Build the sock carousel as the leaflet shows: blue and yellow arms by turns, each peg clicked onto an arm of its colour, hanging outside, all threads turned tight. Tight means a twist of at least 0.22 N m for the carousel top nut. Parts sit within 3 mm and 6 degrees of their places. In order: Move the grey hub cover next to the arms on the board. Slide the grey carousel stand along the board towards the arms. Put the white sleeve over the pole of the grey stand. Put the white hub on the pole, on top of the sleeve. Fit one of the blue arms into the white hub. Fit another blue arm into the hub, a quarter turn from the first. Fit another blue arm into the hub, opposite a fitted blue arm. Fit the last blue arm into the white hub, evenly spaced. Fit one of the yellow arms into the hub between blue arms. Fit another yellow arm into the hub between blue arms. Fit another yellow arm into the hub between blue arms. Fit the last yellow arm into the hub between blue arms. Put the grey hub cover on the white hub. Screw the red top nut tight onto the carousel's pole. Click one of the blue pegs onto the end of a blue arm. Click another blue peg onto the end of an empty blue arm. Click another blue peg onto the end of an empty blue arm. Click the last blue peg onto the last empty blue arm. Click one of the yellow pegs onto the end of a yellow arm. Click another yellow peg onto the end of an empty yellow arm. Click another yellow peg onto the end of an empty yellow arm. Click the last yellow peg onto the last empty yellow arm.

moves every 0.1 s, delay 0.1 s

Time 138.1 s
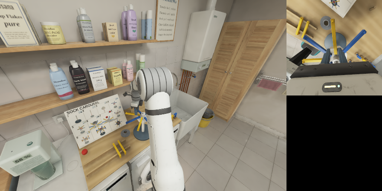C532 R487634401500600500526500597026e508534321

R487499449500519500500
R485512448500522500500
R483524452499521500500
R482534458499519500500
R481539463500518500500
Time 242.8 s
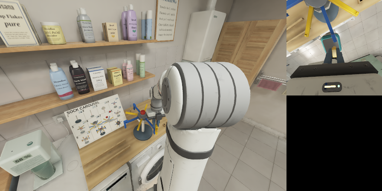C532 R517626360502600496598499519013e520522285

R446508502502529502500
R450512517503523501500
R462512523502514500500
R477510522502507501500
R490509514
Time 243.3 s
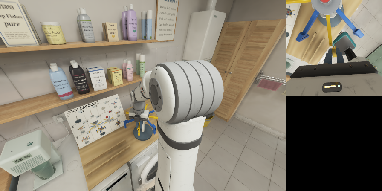C532 R493631364501600499597499477013e516522289

R496508505
R498506500
hold
hold
hold
R501505500
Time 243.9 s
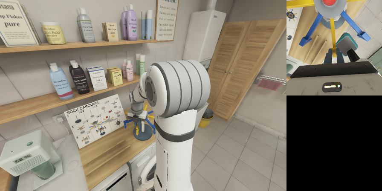C532 R491634367500600500597500476013e514523294

R502511500500500499500
R501515500
R500515500
R500513500
hold
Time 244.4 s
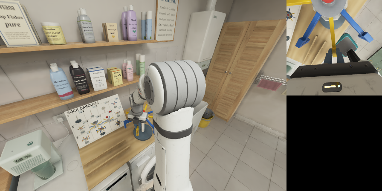C531 R491638367500600501597500476013e513524297

hold
R500502500
R500496500
R500496500
hold
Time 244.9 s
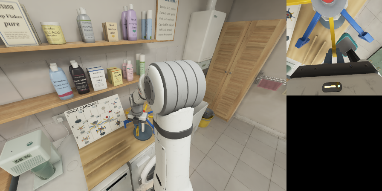C532 R491637366500600500597500476013e514524296

hold
R500504500
R500508500500500500515
R500507500
hold
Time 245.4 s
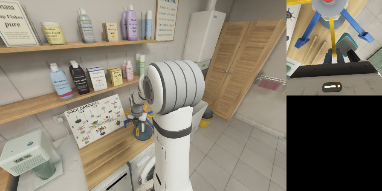C531 R491639367500600500597500476019e513524297

hold
hold
hold
hold
hold
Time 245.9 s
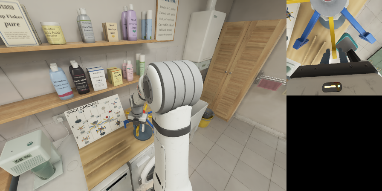C532 R491640367500600500597500476028e513524297

hold
R501489501
R504479504501502500500
R517475514502507500500
R531476525502511499500
R542483534502514499500
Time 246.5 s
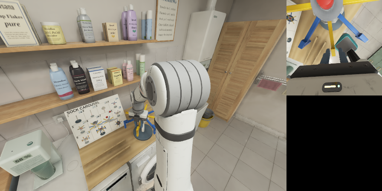C531 R494633370500600501596500472028e515523295

R548490538501516499500
R550498540501516499500
R551505541501515499500
R550511540501514500500
R549515540500513500500
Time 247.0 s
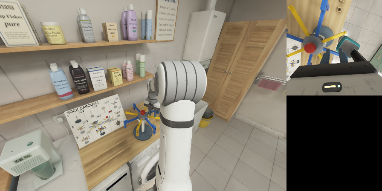C532 R519628389502600503584500446028e520527306

R548520539500512499500
R547524539500511499500
R544528539500510500500
R542532538500508501500
R540536537500507501500
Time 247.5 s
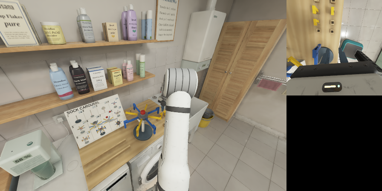C532 R545639411502600502570500429028e530538329

R537539536500507500500
R533541534500506500500
R529540531500504500500
R522532524500502501500
R514523516
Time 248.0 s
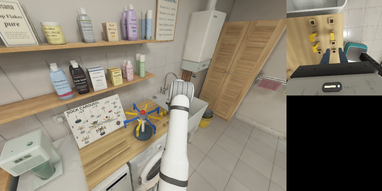C532 R564659429501600500562500421028e542559349

R506512507
R501504502
hold
hold
hold
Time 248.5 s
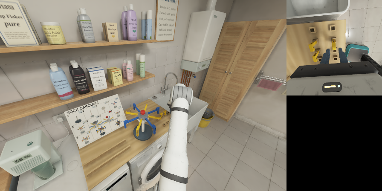C532 R568665434500600500561500421028e544566354

hold
R499500500
hold
hold
R500500500
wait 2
R500509499
R500517499500501500500
R500520499
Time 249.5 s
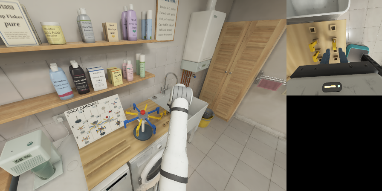C532 R568667434500600500561500421028e544567354

R500517500
R500511500
hold
hold
R500499500500500500472
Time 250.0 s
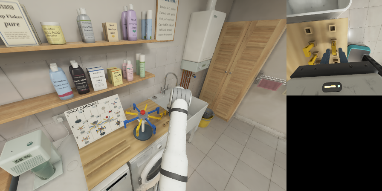C532 R568674433500600500561500420028e545570356

hold
hold
hold
hold
hold
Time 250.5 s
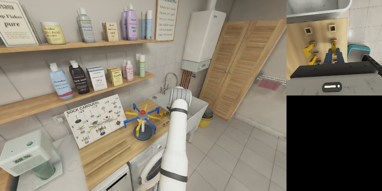C532 R568674434500600500561500420014e545570356

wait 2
R500488500
R499476498
R493466492500504499500
R485462484500508499500
R478457477500512499500
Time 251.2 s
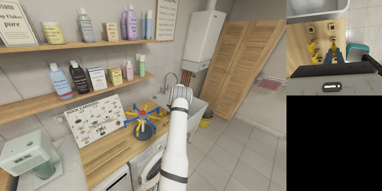C532 R567665432500600500559500419013e543565353

R474454470501515499500
R471455465500518499500
R469459462500520499500
R467465459500522500500
R466470456499524500500
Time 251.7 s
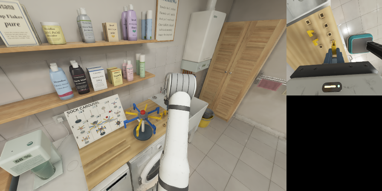C532 R552642416503600501532500405013e533543334

R465477455499527501500
R467485457499528502500
R475494469499525503500
R484501482500519503500
R493506493500511502500
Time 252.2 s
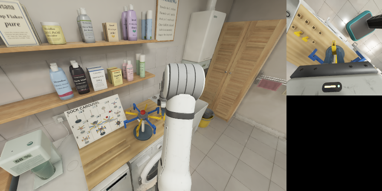C531 R535631394502600500485500401013e525529314

R498507498
R500505500
hold
hold
hold
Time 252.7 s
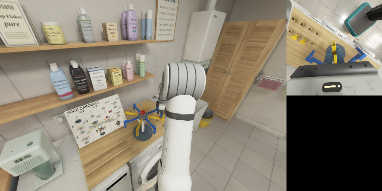C532 R533634392500600500476500403013e525529313

R499506500
R498512500
R498514500
R500514500
R500513500
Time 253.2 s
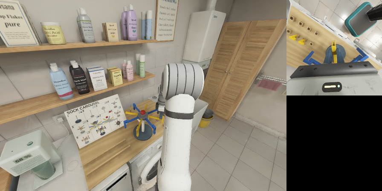C531 R533637393500600501476501403013e525530315

hold
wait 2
R500501500
R500497500
R500496500
hold
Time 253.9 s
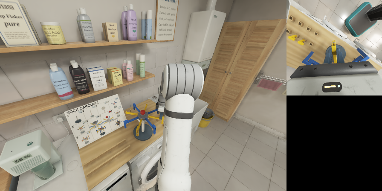C532 R533638392500600500476500403013e525530314

hold
hold
R500504500
R500509499500501500515
R500507499
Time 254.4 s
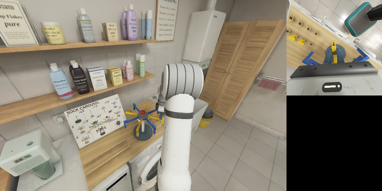C532 R533638392500600500476500403013e525530315

hold
R500504501
R500500500
hold
hold
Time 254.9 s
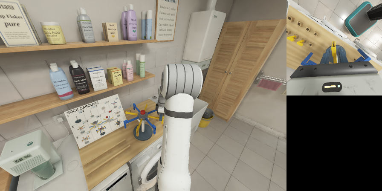C532 R533640392500600500475500403028e525530316

hold
R500490500500499500500
R501481502500497499500
R506479509499491496500
R511483519499484494500
R516492536499478494500
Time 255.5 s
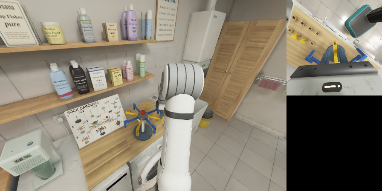C531 R534634394503600500482500402028e525530315

R520501548500476495500
R521511554500476496500
R520518555500478498500
R519525554500480500500
R518530552501482501500
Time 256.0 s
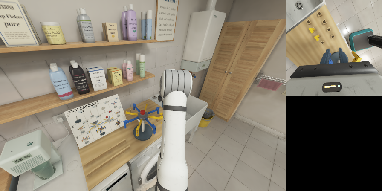C532 R544635419510599501524499403028e528541333

R516535549500483502500
R514538545499484503500
R512542540499486504500
R510542533499488505500
R506534523498491504500
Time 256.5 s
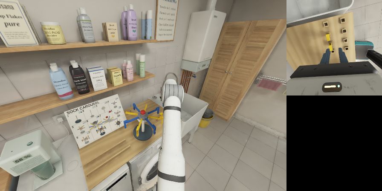C532 R552654444504600502553499415028e535567356

R503524514499494502500
R502513506500497501500
hold
hold
hold
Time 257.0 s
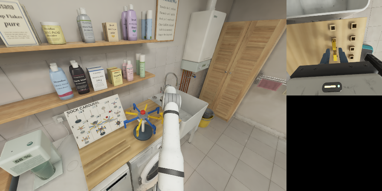C532 R554665451500600500561500421028e537582364

R500508500
R500517500
R500521500
R500518500
R500510500
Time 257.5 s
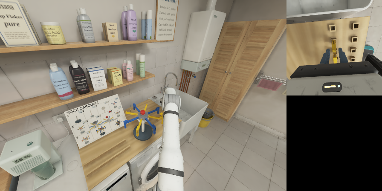C532 R554671451500600500561500421028e538584365

hold
hold
R500500499500500500472
hold
hold
hold
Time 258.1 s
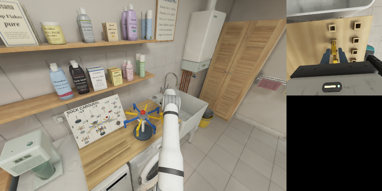C532 R554674451500600500561500421023e538585365

hold
hold
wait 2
R500489500
R499477500
R494465497501496500500
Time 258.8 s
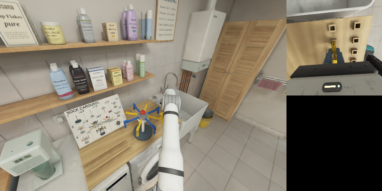C532 R554673451500600500561500421013e538584365

R487458494501492499500
R478452491501489499500
R469451488500486499500
R462454486500484499500
R457460484500483499500
